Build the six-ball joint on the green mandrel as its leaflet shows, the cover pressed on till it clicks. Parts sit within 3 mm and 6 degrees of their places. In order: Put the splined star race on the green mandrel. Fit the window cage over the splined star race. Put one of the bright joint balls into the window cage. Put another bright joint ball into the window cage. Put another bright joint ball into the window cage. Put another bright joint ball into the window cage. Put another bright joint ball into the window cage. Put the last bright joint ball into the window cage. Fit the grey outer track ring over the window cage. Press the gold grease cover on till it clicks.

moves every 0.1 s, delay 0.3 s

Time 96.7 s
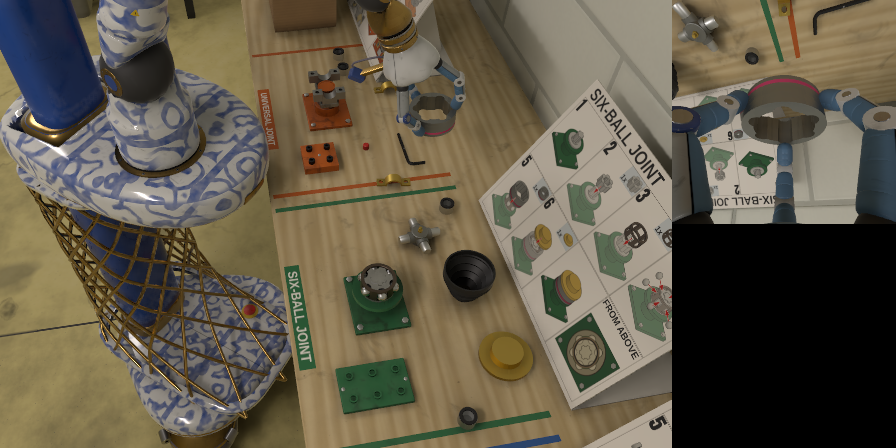C550 R541669453542591501551476583071t500455646i540522646m466521646e449566439

Rm520485492 B523451500
B520458499
R500499501 B515468499
Rm519485493 B509480500
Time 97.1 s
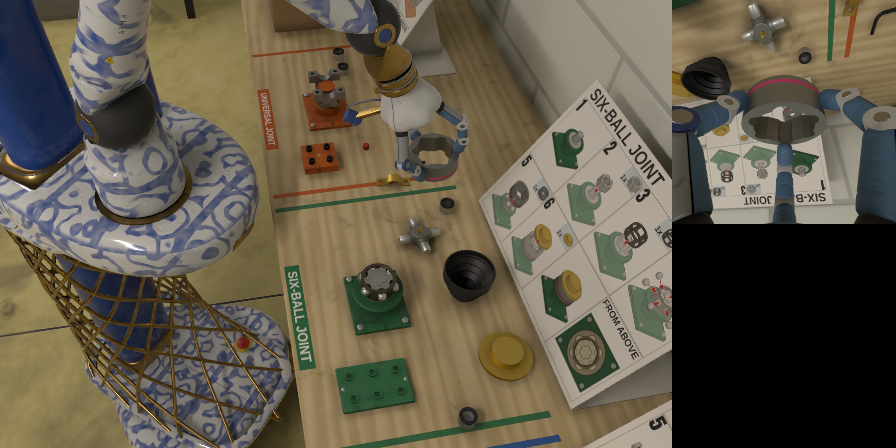C550 R538669427542591501551475583071t500455646i540522646m466521646e447566413

hold
hold
hold
hold
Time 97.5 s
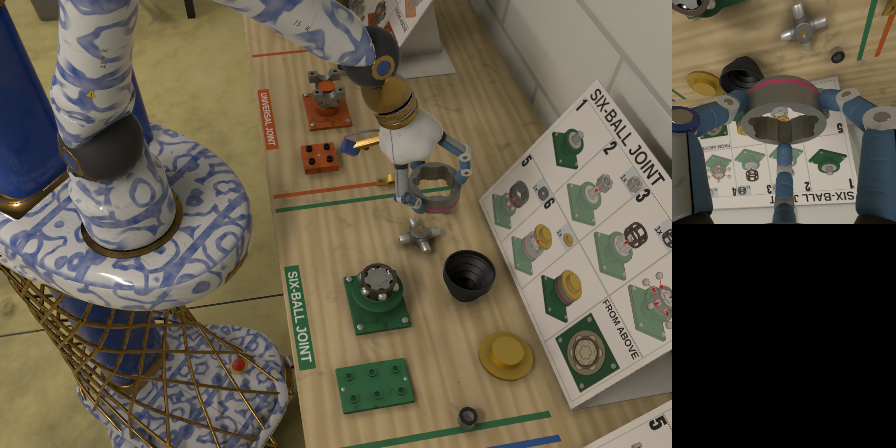C550 R537669413542591501551475583071t500455646i539522646m465521646e446566397

hold
hold
R499499499i473479490m518485493
R495500494500501501500
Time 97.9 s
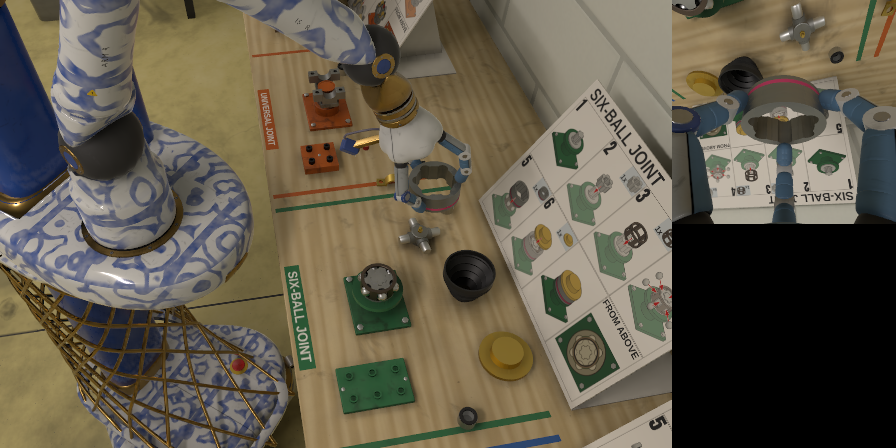C550 R537669414542591501551475583071t500455646i539522646m465521646e446566397

R489502488500503501500
R484504482500505502500
R481506476501506503500
R477510472501507504500t501523495m517486494
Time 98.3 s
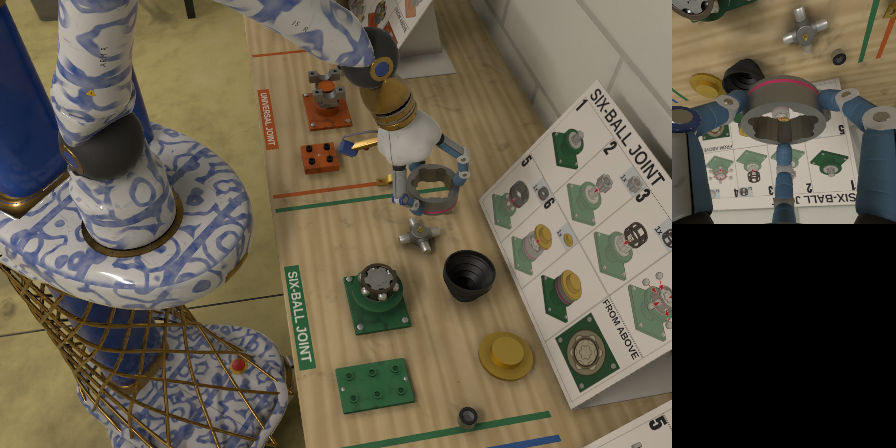C550 R536670412541591501552476582071t500455646i539521646m465520646e445566397

R475513469500509505500
R475517471499509505500
R478521474500509504500t501524494i474479490
R483524480500508503500
